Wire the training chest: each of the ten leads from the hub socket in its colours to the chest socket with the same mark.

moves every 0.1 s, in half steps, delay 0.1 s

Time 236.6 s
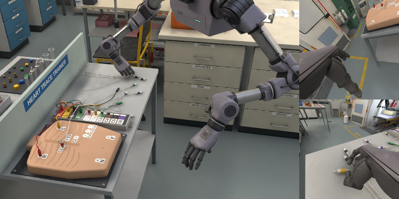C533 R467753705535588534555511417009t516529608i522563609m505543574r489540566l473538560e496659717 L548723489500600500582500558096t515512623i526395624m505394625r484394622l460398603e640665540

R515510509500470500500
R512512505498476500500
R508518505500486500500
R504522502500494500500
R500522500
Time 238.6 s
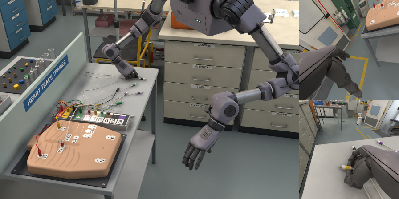C533 R470759707527588539571510430001t516534607i522556608m505544570r489541563l473538557e500667711 L548724489500600500582500558096t515512623i526395624m505394625r484394622l460398603e640665540

Rm500500497r500500497l500500498
hold
Rm500500497r500501497l500501498
hold
R502504500t501509497i499492496m500500497r500501497l500501498
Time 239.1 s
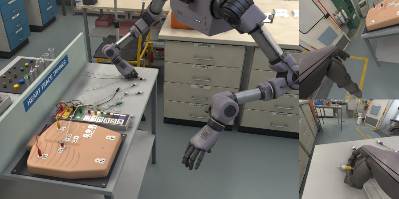C533 R470759707527588539571510430001t516534607i522556608m505544566r488541559l473538554e500667711 L548724489500600500582500558096t515512623i526395624m505394625r484394622l460398603e640665540

R500494500t501512496i499489494m500501498l500501498
R500482500t501512495m500501498r500501498
R495464490498502502500t502511496i499490495
R488450477496502506500t502506498i499494497m500501499r500501499l500501499
R479448449491506511500
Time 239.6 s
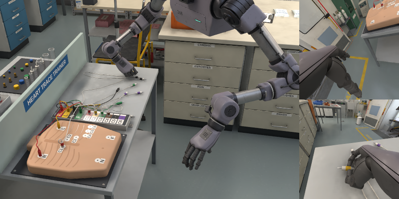C533 R469754705526589539570511429000t514535608i522555609m505545563r488543556l472539552e500663715 L548723489500600500582500558096t515512623i526395624m505394625r484394622l460398603e640665540

R469454426485508513500t502507497i499493496
R464456412481510515500t502509496i499492495
R462456410481510517500t502510495i499491494
R462458410483510519500t503512495i499490494
R462460408481510519500t503513494i499489493
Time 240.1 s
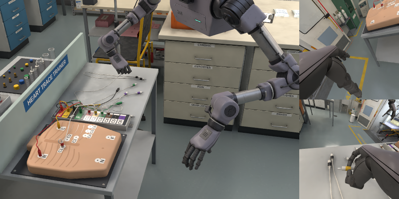C533 R461742685515596525564510423001t514535608i522555609m505545563r488543556l472540551e494652722 L548723489500600500582500558096t515512623i526395624m505394625r484394622l460398603e640665540

R462464408481510517500
R460466408481510517500
R458472405481510517500t504512494
R460478406483508517500t504511495i499490494
R460480404483508517500t503510495i499491495
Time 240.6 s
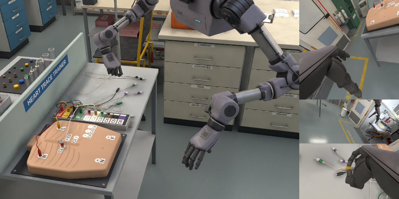C533 R450733660501600509555507417000t513535608i522555609m505545563r488543556l472540551e491652721 L548724489500600500582500558096t515512623i526395624m505394625r484394622l460398603e640665540

R460482404483508517500t503506497i500495497
R460486404483510519500
R460486402483510519500t503505498i500495498
R460486404483508517500t502506497i499494497
R458486405483508517500t502505498
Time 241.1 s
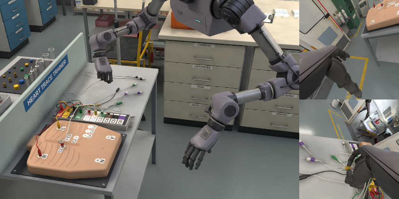C533 R438729634485599495548503412001t515535608i522556609m505545563r488543556l472540551e494668707 L548723489500600500582500558096t515512623i526395624m505394625r484394622l460398603e640665540

R460486404483508517500i500494497
R462486404485508517500
R462488404485508519500
R462488404485508517500t502507497i500493496
R464492402485508515500t501506497i499494497
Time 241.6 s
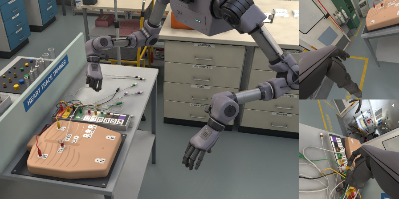C533 R427725608470594483541497409001t515534608i522556609m505545563r488543556l472540551e497682683 L548723489500600500582500558096t515512623i526395624m505394625r484394622l460398603e640665540

R465494400487508515500t501508497i499493496
R469498400487508515500t502509496i500492495
R469500398489506513500t502510495i499491494
R471502398489506513500t503511494i499489493
R471502396489506513500t503512494i499488493
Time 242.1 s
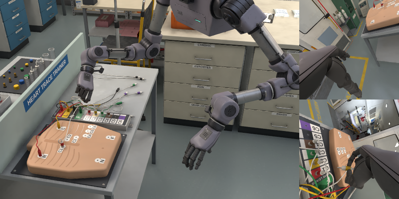C533 R417724581458587475536491407001t514535608i522556609m505545563r488543556l472540551e497687655 L548724489500600500582500558096t515512623i526395624m505394625r484394622l460398603e640665540

R473504398489506513500
R471504398491506513500
R471506398491506513500
R473506400489506511500
R473506400489506511500
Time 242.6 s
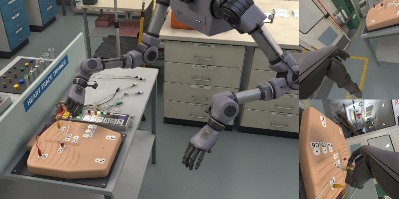C533 R409725554447579469533485407000t514535608i522555609m505545563r488543556l472540551e495683632 L548723489500600500582500558096t515512623i526395624m505394625r484394622l460398603e640665540

R474510408491506511500
R479526429493504509500
R487540459
R495542486498502502500
R498532498
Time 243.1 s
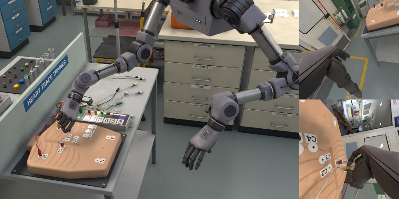C533 R404731535441574466531482407000t514535608i522555609m505545563r488543556l472540551e487675617 L548723489500600500582500558096t515512623i526395624m505394625r484394622l460398603e640665540

R500518502t502510495i499490494
Rt502506497i499494496
Rt502505498i500495497
hold
hold
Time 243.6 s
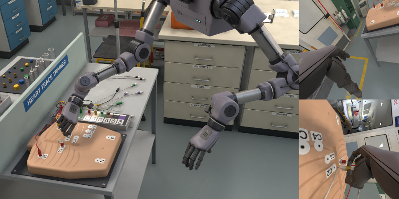C533 R404734535441573466530481407001t514535608i522555609m505545563r488543556l472540551e485673616 L548723489500600500582500558096t515512623i526395624m505394625r484394622l460398603e640665540

hold
R498500500
hold
hold
hold
R500506498496500498500
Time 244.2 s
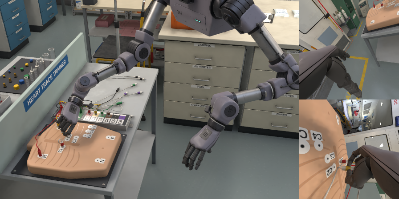C533 R404734535441573466530481407001t514535608i522556609m505545563r488543556l472540551e485673616 L548723489500600500582500558096t515512623i526395624m505394625r484394622l460398603e640665540

R498512498494500498500
R496514496494500498500
R496512494
R495510492
R498508494
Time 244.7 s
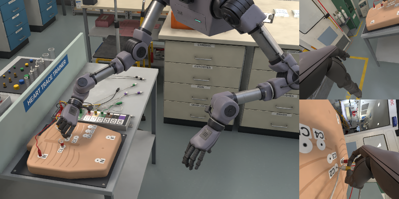C533 R403737534442573464530478407001t514535608i522556609m505545563r488543556l472540551e482671616 L548723489500600500582500558096t515512623i526395624m505394625r484394622l460398603e640665540

R504504500
R510502505
R515502509
R512500507i500494497
R513502509
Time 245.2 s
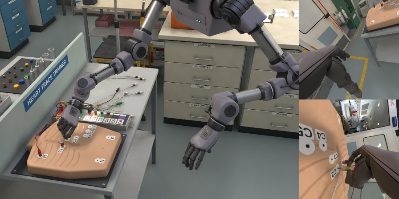C533 R404737534442573463530478407001t514534608i522556609m505545563r488543556l472540551e483672616 L548723489500600500582500558096t515512623i526395624m505394625r484394622l460398603e640665540

R515502509t502507497i499493496
Rt502509496i499492495
Rt502510495i499490494
Rt503507497i500493496
Ri500494497
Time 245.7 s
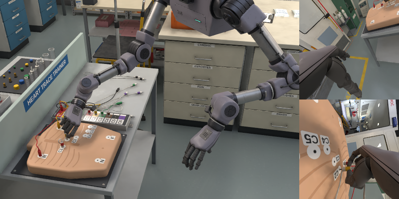C533 R407738536442573464530478407001t514534608i522556609m505545563r488543556l472540551e486675618 L548723489500600500582500558096t515512623i526395624m505394625r484394622l460398603e640665540

Rt503508497i500492496
R502506502t503512494i499489493r500500501
R502512504500500498500t503513494i499488493
R502518506496500496500t504515493i499486492
R503522508492500495500t505517491i499484489
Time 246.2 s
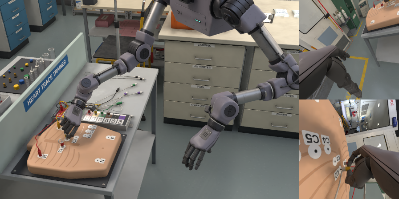C533 R407738536442573463530477407001t513535608i522556610m505545563r488543556l472540551e486675618 L548723489500600500582500558096t515512623i526395624m505394625r484394622l460398603e640665540

R503524512489500493500t506520489i499481486r500500499
R501526512489500493500t506522487i498479484
R503524512492500495500t507524486i498477482
R503524512496500496500t508525484i498475479
R507522512
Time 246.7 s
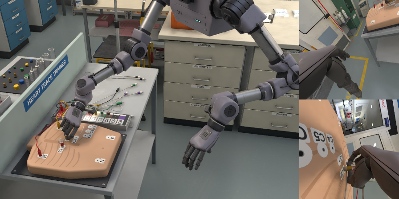C533 R406741536445572457529468410000t510537607i522557610m505545563r488543556l472540551e481673620 L548723489500600500582500558096t515512623i526395624m505394625r484394622l460398603e640665540

R509520511t510524486i498474479
R511520513
R511520515
R509520515
R507520516
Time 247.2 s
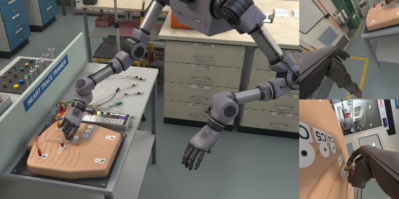C533 R406742536445571456528466410000t509539607i522557611m505546563r488543555l472540551e481673621 L547723489500600500582500558096t515512623i526395624m505394625r484394622l460398603e640665540

hold
hold
R503510508t509520488i498476482
R500502502t508516492i498479486m500500499l500501499
R500498500t508511495i499484490r500500499
R498498500t507509496i499486492
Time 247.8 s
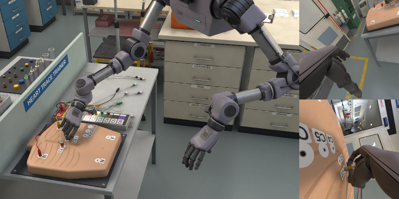C533 R406741536446572456528467410000t510538607i522557611m505546562r488543555l472541550e480673620 L548724489500600500582500558096t515512623i526395624m505394625r484394622l460398603e640665540

Rt506505497i499491494m500499502r500499502l500499502
R498500502t505498500i500500498m500499506r500497506l501497505
Rt504493501i501507499m500499508r501496508l501497508
Rt504492501i501508499m500500507r500497508
Rt502493501i501507500m500500508r500500508l500499505
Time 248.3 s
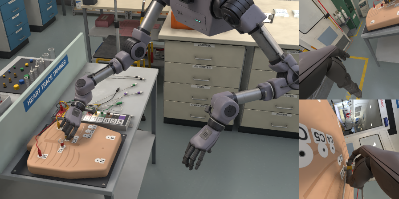C533 R406741536446572457528467410004t514533608i522561610m505544568r489539562l473538556e480673620 L548723489500600500582500558096t515512623i526395624m505394625r484394622l460398603e640665540

Rt501497500i500503500m500500505r500501506l500500502
Rm500501506r500502504
R502500498i500499500m500500506
R506496500504500502500m500500506
R512490501508500503500t500499500
